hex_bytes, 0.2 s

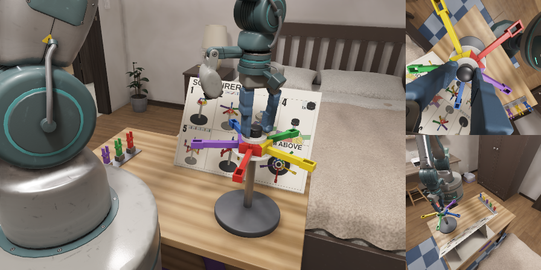R 107 292 623, -1 100 -1, -97 -1 -23, 32. Camera 543, 1 44 90, 100 -1 0

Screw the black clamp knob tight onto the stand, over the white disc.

7E07F98027FA7F9A42B47
